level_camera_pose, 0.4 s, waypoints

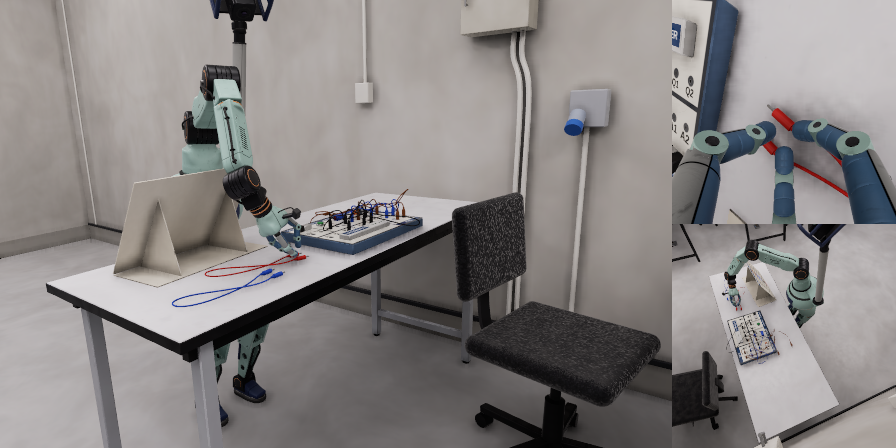R -136 384 1336, 45 82 35, -67 57 -48, 19, tips 0 -17 147, 15 9 147, -15 9 147. Base. Camera 1174, -1 23 97, 100 3 0
R466596584545582535433557452019t500500500i500500500m500500500 B500500500

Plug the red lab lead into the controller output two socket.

R467603585546582534433557452018t500499500m500499499
